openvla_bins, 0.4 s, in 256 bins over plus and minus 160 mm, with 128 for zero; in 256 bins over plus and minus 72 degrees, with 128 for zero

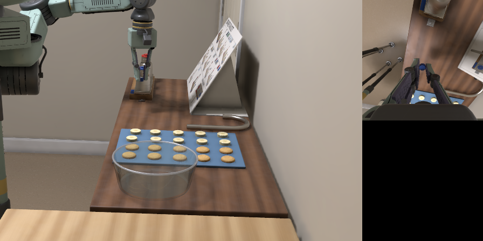R -128 -148 1724, -5 94 33, 96 -5 27, 14. Base. Camera 558, 5 -94 -33

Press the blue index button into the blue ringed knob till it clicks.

124 84 205 128 128 128 23 128 128 128
